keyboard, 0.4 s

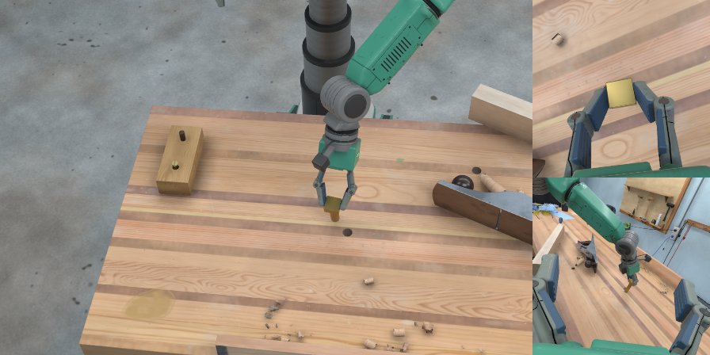R -109 1117 1409, 68 7 -73, -73 -3 -68, 116. L 39 1393 1077, -13 91 -40, -95 0 30, 30. Camera 1481, -5 77 63, 100 7 0

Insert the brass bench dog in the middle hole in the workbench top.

L> d4 f1 s6 i1 q1 x29
